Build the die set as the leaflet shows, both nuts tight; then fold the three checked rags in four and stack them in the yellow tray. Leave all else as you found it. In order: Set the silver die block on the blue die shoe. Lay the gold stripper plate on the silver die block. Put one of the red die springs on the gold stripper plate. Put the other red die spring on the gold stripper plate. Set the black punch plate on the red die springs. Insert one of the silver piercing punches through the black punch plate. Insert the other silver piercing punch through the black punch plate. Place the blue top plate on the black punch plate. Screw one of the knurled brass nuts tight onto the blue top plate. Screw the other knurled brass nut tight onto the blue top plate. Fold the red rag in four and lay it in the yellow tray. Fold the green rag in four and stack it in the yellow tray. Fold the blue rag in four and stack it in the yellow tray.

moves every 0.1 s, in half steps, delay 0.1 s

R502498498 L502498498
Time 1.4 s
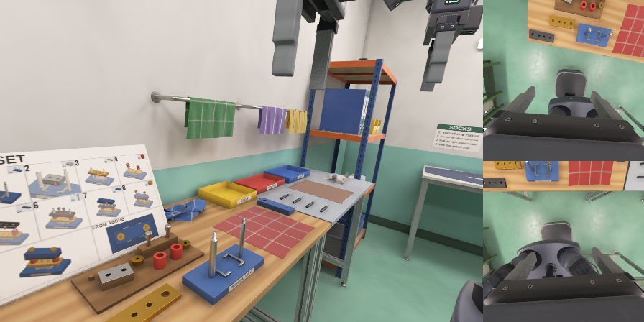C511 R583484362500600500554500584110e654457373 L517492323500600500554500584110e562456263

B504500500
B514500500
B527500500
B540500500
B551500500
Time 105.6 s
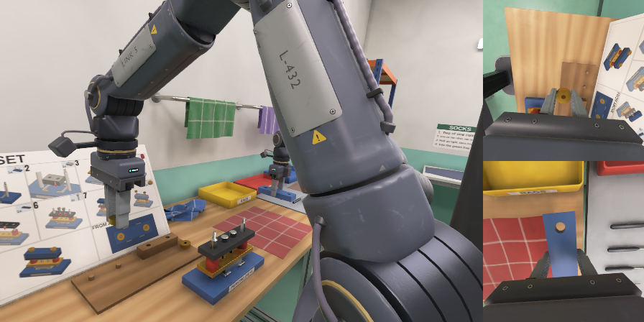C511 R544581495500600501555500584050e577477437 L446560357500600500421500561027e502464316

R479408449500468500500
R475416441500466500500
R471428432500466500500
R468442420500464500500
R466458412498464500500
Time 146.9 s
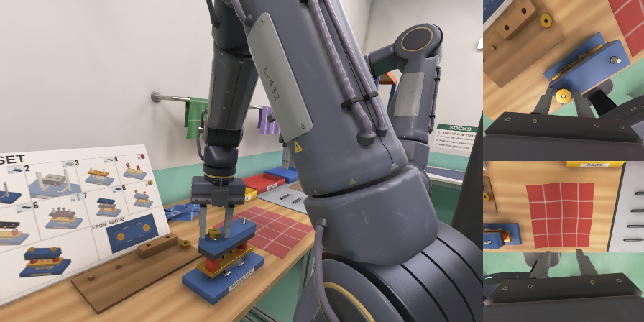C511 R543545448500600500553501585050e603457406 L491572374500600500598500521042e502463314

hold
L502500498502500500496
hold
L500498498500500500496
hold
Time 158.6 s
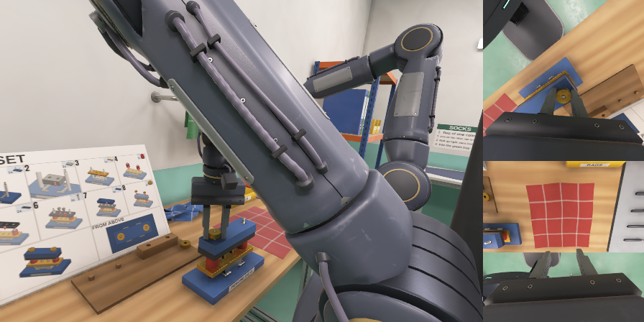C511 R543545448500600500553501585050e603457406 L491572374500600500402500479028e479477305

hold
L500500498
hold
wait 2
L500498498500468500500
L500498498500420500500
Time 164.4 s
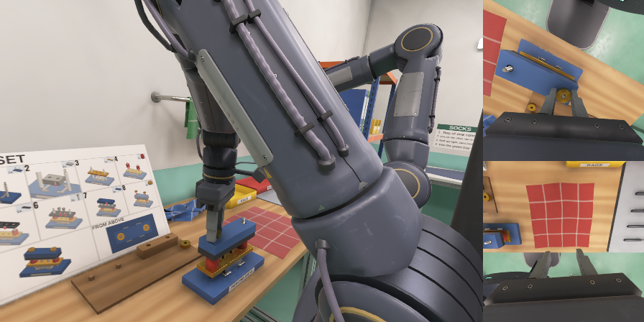C511 R543545448500600500553501585050e603457406 L491572374500600500458500409028e485472308

L500498498500578500500
L500498498500578500500
L500498498500578500500
L500498498500578500500
L502498498500572500500
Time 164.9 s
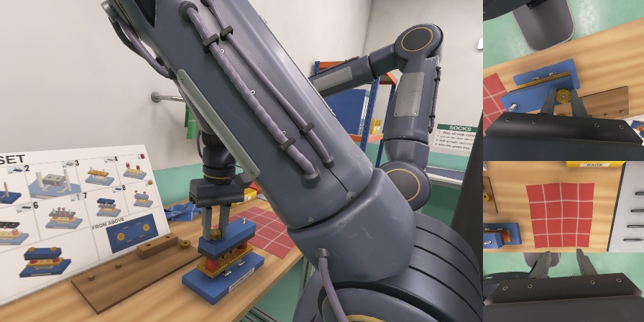C511 R543545448500600500553501585050e603457406 L491572374500600500408500461028e480476306

L502498498500542500500
hold
L502498498500502500500
hold
hold
L502498498500500500515
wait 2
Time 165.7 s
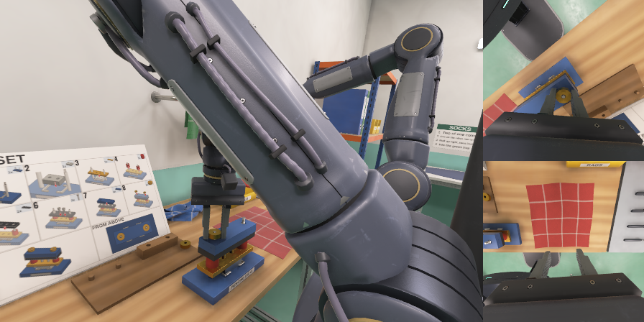C511 R543545448500600500553501585050e603457406 L491572374500600500402500480028e479477306

hold
hold
L500500498
hold
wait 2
L500498498500468500500
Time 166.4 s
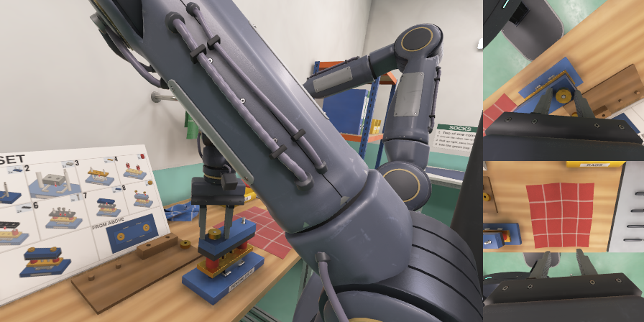C511 R543545448500600500553501585050e603457406 L491572374500600500402500480043e479477306

L500498498500420500500
L502498498500390500500
L502498498500382500500
L502498498500380500500
L502500498500380500500
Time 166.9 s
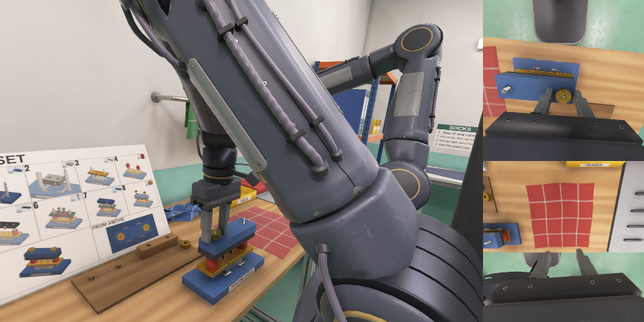C511 R543545448500600500553501585050e603457406 L492572374501600500459500409043e486472308

L500500500500380500500
L500498500500380502500
L500498498500380502500
L502498496502382500500
L502498496502380500500
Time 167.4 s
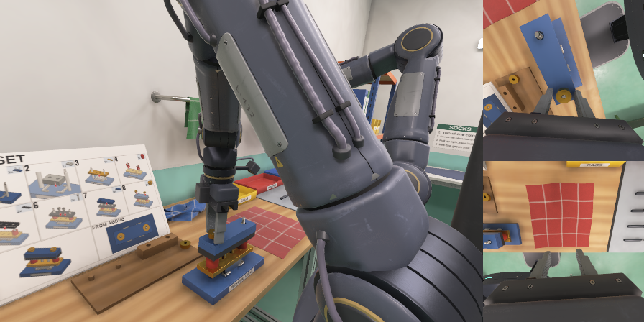C511 R543546448500600500553501585050e603457406 L492572374500600501564501423043e494467311

L500498498500380500500
L500500500500382500500
L500498500500382500500
L500498496500410500500
L500498496500460500500
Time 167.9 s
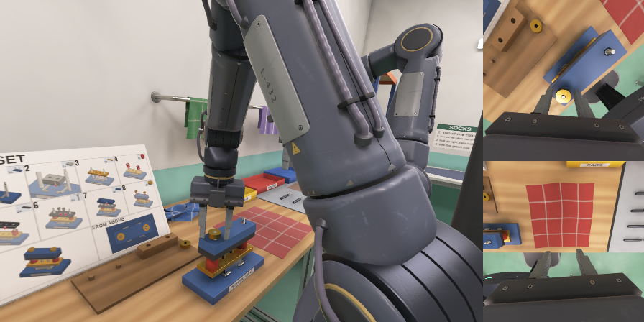C511 R543546448500600500553501585050e603457406 L491572374499600500599501517043e502463314

hold
hold
hold
L502500498502502500496
hold
L500498498500500500500
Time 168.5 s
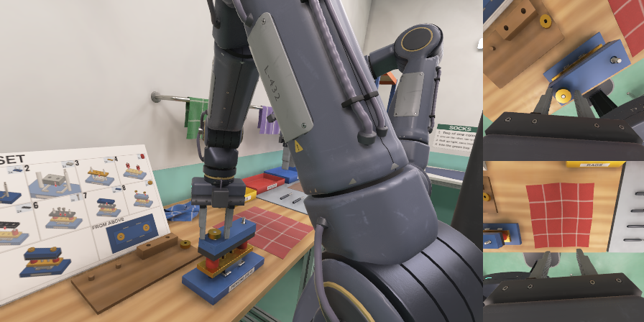C511 R543545448500600500553501585050e603457406 L492572374499600501598500520043e502463314

hold
hold
L500500498500500500496
hold
L502498498500500500496
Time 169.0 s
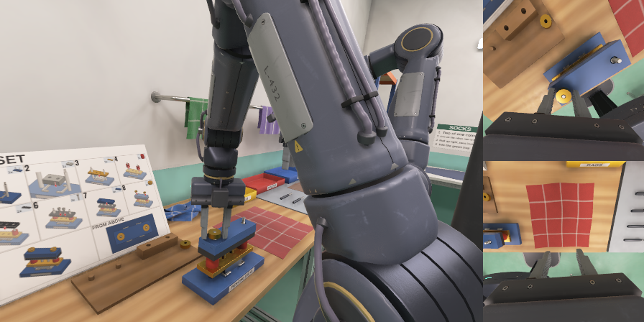C511 R543545448500600500553501585050e603457406 L491572374500600501598500521035e502463314

L502498498
L502498498500500500496
L500500498
L500500498500500500496
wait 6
L500498498500508500500
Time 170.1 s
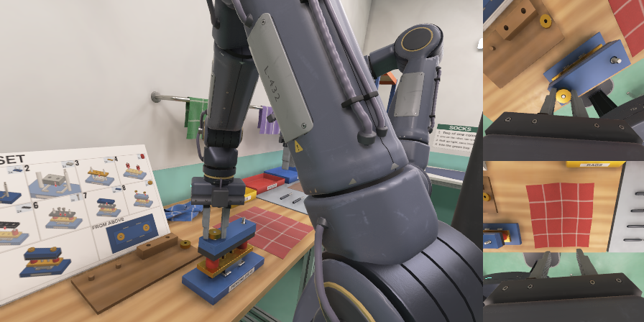C511 R543545448500600500553501585050e603457406 L491572374500600500598500521028e502463314

L502500498500536500500
L502500498500564500500
L502500498500578500500
L502498498500582500500
L502498498500580500500
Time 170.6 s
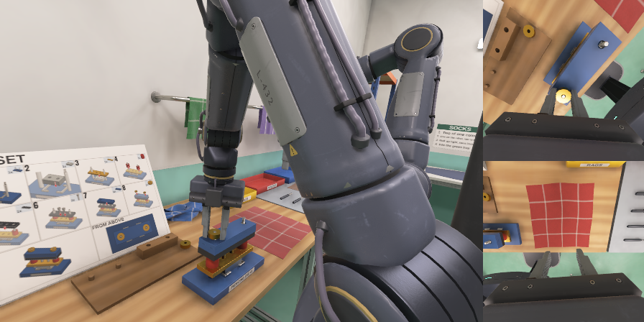C511 R543546448500600500553501585050e603457406 L491572374500600500594500465028e497465312

L502498498500578500500
L500498498500580500500
L500498498500578500500
L502498498500578500500
L502498498500580500500
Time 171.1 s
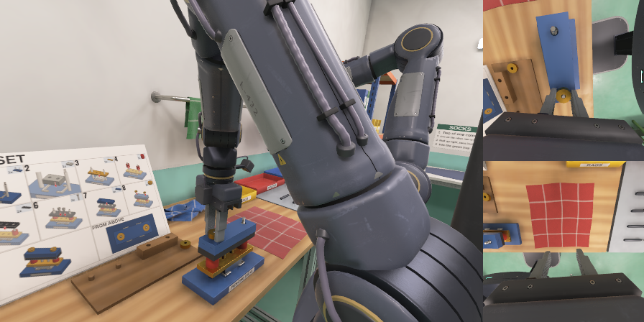C511 R543545448500600500553501585050e603457406 L491572374500600500552500415028e492468310

L502498498500580500500
L502498498500578500500
L502498498500578500500
L502498498500580500500
L502498498500578500500
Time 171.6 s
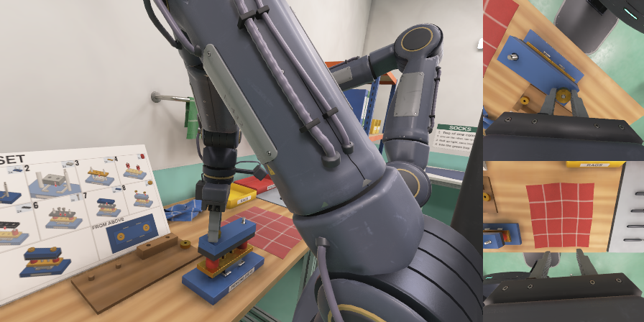C511 R543545448500600500553501585050e603457406 L491572374500600500480500402028e487471308

L502498498500580500500
L500498496500580500500
L500498496500580500500
L500498496500578500500
L502498498500578500500
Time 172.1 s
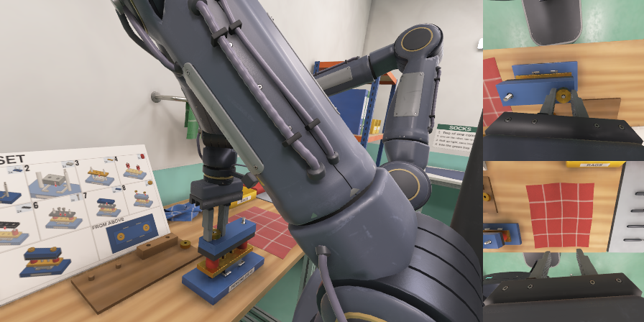C511 R543545448500600500553501585050e603457406 L491572374500600500415500447028e481475306

L502498498500574500500
L502498498500544500500
L500498498500514500500
hold
hold
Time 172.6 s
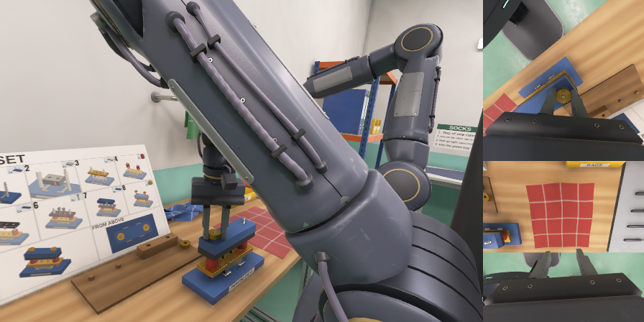C511 R543545448500600500553501585050e603457406 L491572374500600500402500479028e479477306

L500498498500500500515
hold
hold
hold
L502500498
hold
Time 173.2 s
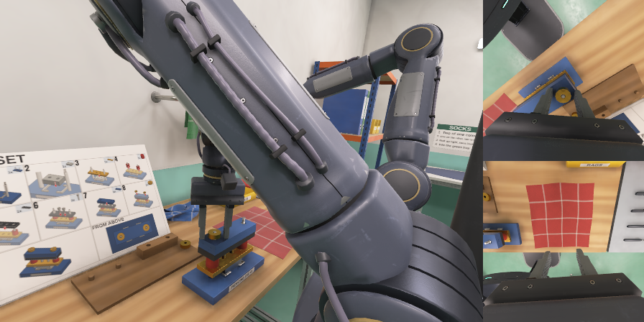C511 R543545448500600500553501585050e603457406 L491572374500600500402500479043e479477306

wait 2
L502498498500468500500
L502498498500420500500
L500498498500390500500
L500498498500382500500
L500498500502380500500
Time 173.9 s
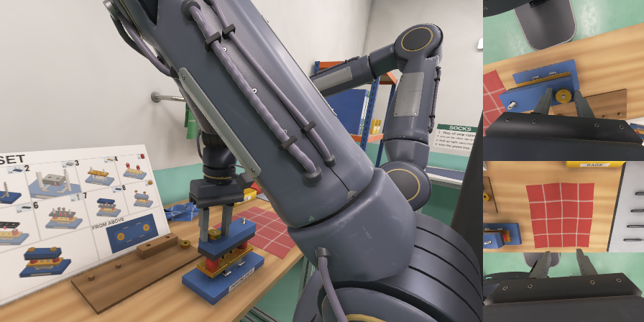C511 R543545448500600500553501585050e603457406 L491572374500600500431500427043e484473307

L502500498500380500500
L502500498500380500500
L500498498500380500500
L500498498500382500500
L502498498500382500500
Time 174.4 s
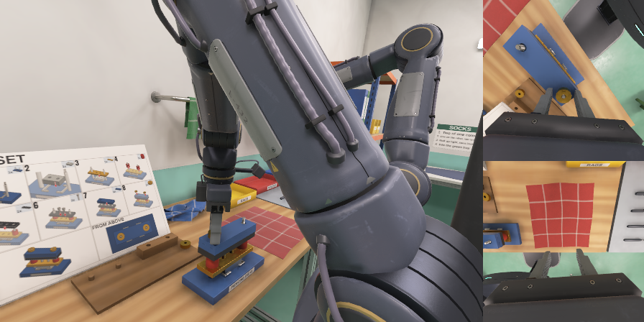C511 R543545448500600500553501585050e603457406 L491572374500600501536500407043e492468310

L502498498500380500500
L500498498500380500500
L500500498500380500500
L500500498500382500500
L502498498500414500500
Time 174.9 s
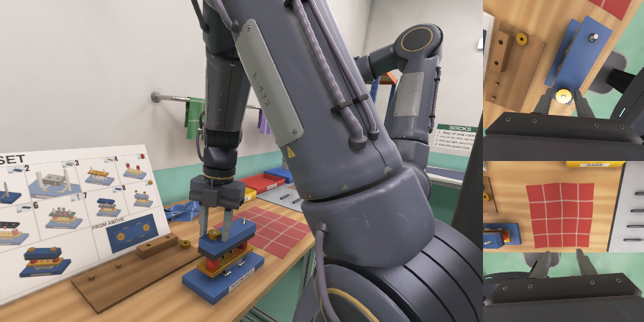C511 R543545448500600500553501585050e603457406 L491572374500600501600500493043e501464314

L500498498500462500500
hold
L500500496500500500500
L502498498
hold
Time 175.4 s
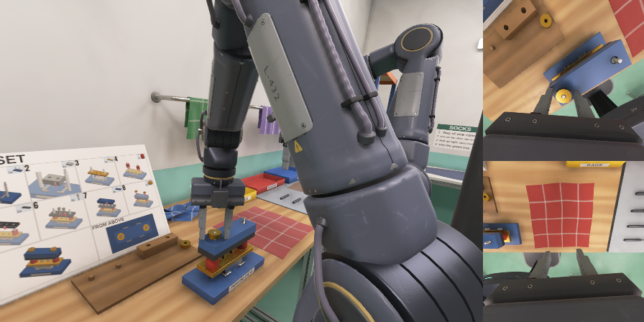C511 R543545448500600500553501585050e603457406 L491572374500600500598500521043e502463315

hold
L500500498500500500496
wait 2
L502498498500500500496
hold
L500498498502500500496
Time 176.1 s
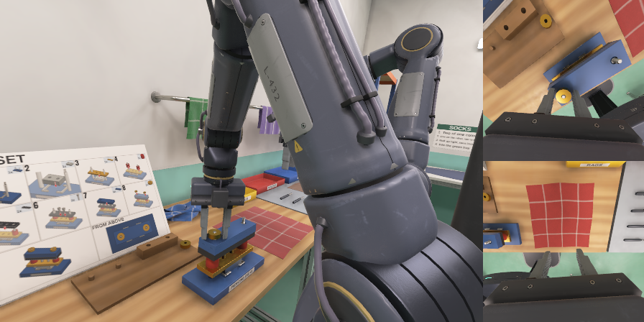C511 R543545448500600500553501585050e603457406 L491572374500600500598500521035e502463315

hold
L500500496500500500496
hold
L500500498500500500496
hold
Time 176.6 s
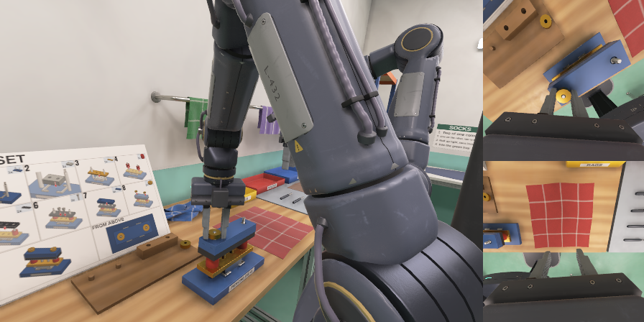C511 R543545448500600500553501585050e603457406 L491572374500600501598500521028e502463314

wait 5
L500498498500508500500
L502500498500536502500
L502500498500566502500
L502498498500578500500
L502498498500580500500
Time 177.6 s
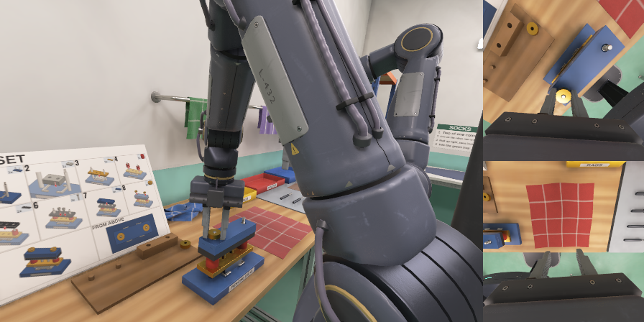C511 R543546448500600500553501585050e603457406 L491572374500600501598501481028e499464313

L502498496500580500500
L500498496500580500500
L502498498500582500500
L502498498500582500500
L502500498500582500506
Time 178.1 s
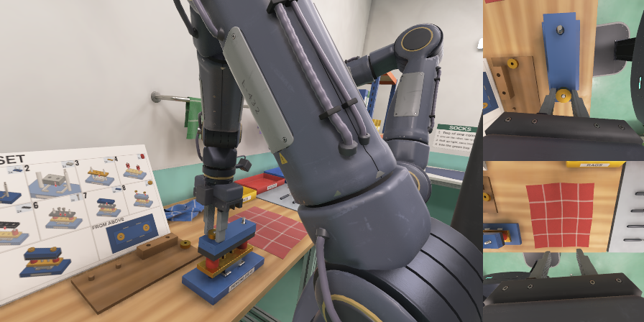C511 R543545448500600500553501585050e603457406 L491572374500600500559500419030e493467310

L500500498500580500500
L500500498502580502500
L500500496502578500500
L500500496500580500506
L502500496500582500506
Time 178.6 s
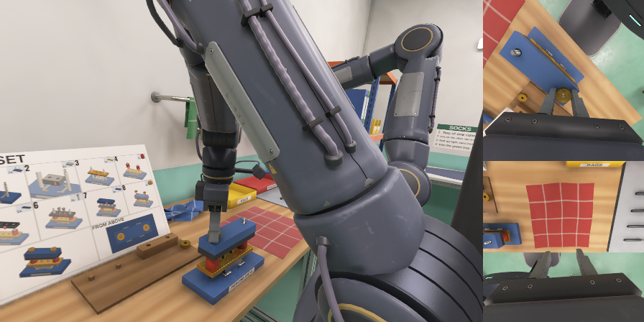C511 R543546448500600500553501585050e603457406 L491572374500600500488500401030e488470308

L502500498500580500500
L502500498500580500500
L500500498500578500500
L500500498500580500506
L500498498502580500506
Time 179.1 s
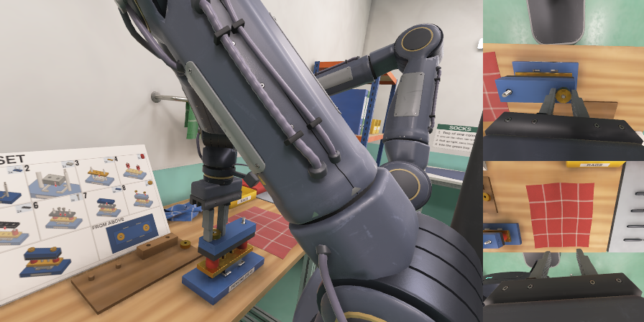C511 R543545448500600500553501585050e603457406 L491572374500600499424500435030e482474307

L500498498502582500500
L500500498500572500500
L500500498500544500500
hold
L500500496500502500506
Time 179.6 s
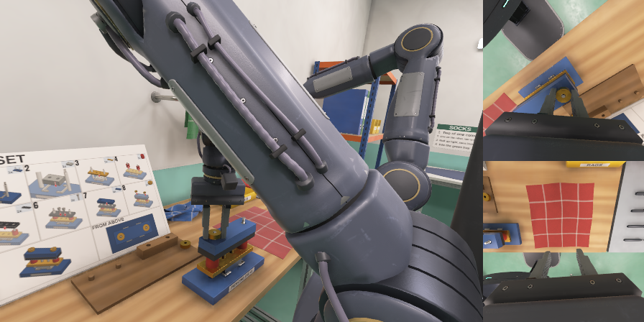C511 R543545448500600500553501585050e603457406 L491572374500600500402500480028e479477306

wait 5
L500498498500500500515
hold
hold
hold
hold
L502500498
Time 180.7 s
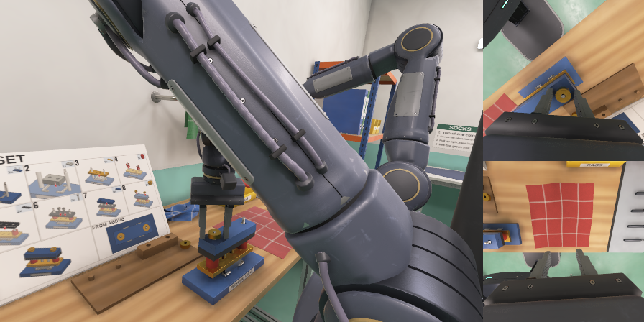C511 R543545448500600500553501585050e603457406 L491572374500600500402500480043e479477306

hold
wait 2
L502498498500468500500
L502498498500420500500
L502498498500392500500
L502498498500384500500
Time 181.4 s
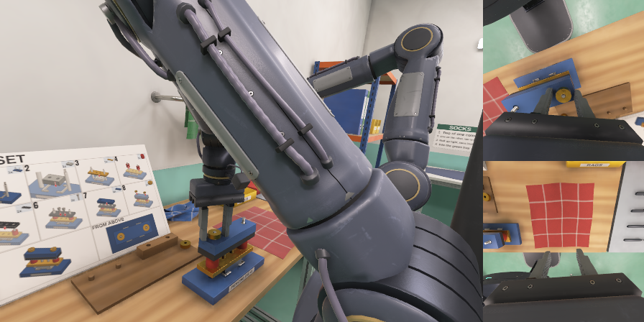C511 R543545448500600500553501585050e603457406 L491572374500600500424500435043e482474307

L500498498502382500500
L500500498500380500500
L502500498500380500500
L502498498500378500500
L500498496500382500500
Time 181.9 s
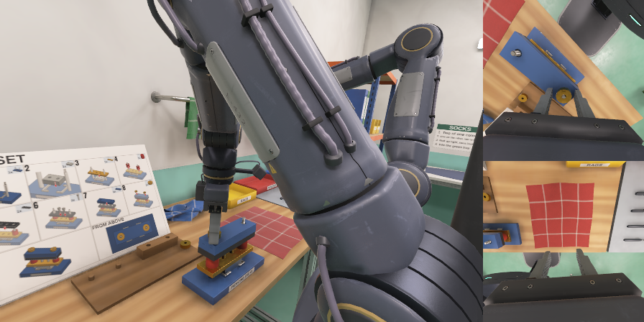C511 R543545448500600500553501585050e603457406 L492572374500600501524500403043e491468309

L500498498500380500500
L500498498500380500500
L500498498500382500500
L502500498500380500500
L502500500500380500500
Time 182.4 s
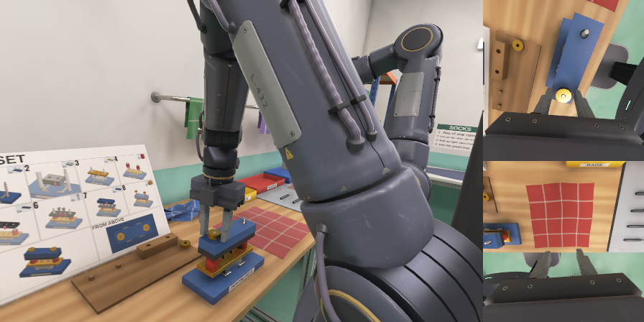C511 R543545448500600500553501585050e603457406 L492572374500600501600500492043e499464313

L500498498500410500500
L498498498500460500500
hold
hold
hold
L502498496500502500496
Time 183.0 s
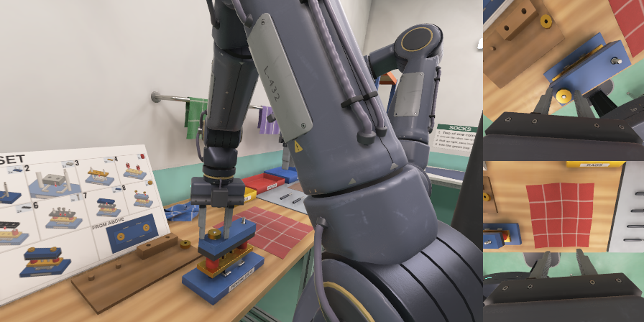C511 R543545448500600500553501585050e603457406 L491572374500600500598500521043e502463315

hold
hold
hold
L500500498500500500496
hold
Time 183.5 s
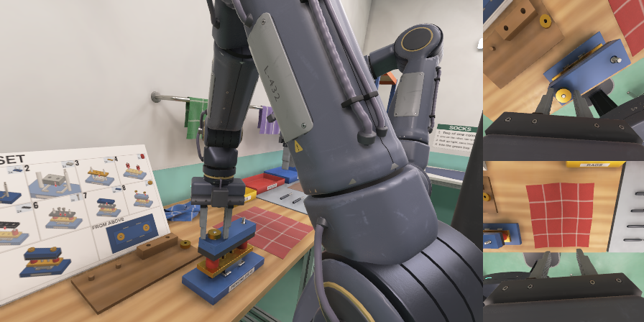C511 R543545448500600500553501585050e603457406 L491572374500600500598500520035e502463314

L500498498500500500496
L502498498
L502498498502500500496
hold
L500500498500500500496
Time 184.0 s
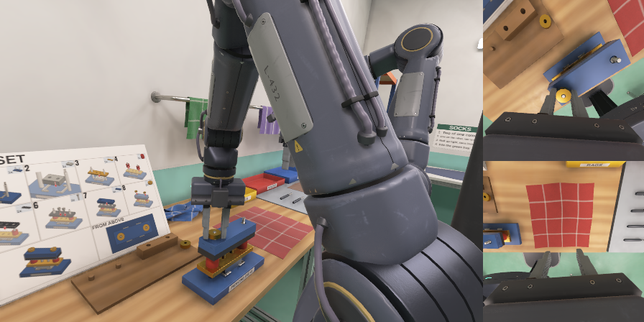C511 R543545448500600500553501585050e603457406 L491572374500600501598500520028e502463314

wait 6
L500500498500506502500
L500500498500536502500
L500498498500566500500
L502498496500580500500
L500498498500582502496
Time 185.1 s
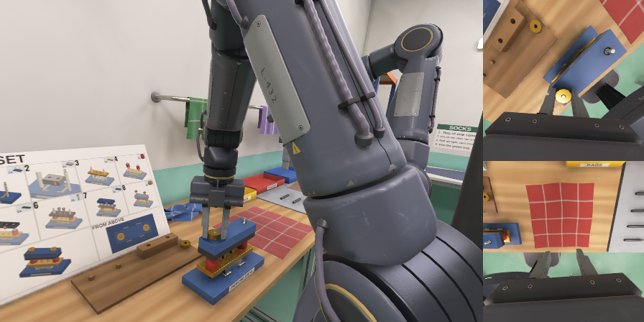C511 R543546448500600500553501585050e603457406 L491572374500600501599500488030e499464313

L502500498500580502500
L502500498500580500500
L502500498500580500506
L502500498500580500506
L502498498500580500506
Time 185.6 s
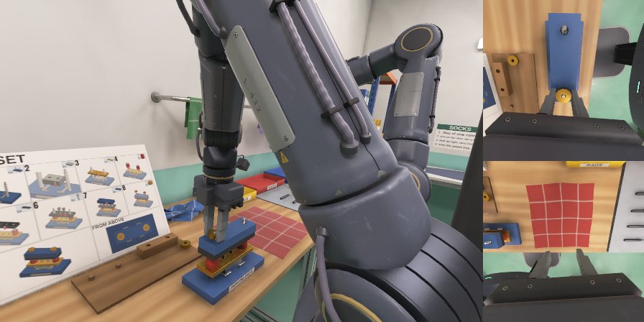C511 R543545448500600500553501585050e603457406 L491572374500600501564501423030e493467311

L500498498500500500500
hold
hold
hold
hold
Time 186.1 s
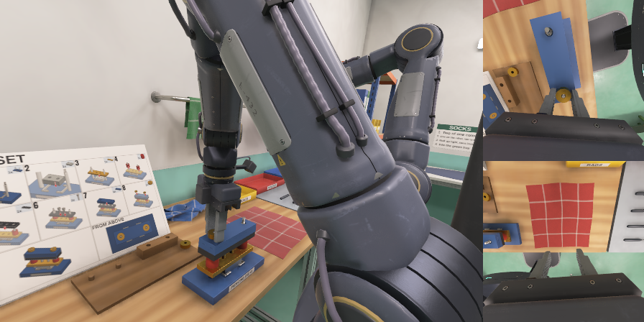C511 R543545448500600500553501585050e603457406 L491572374500600500558501419030e493467311

L500498498500500500513
hold
hold
L502500498
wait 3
L500498498500476500500
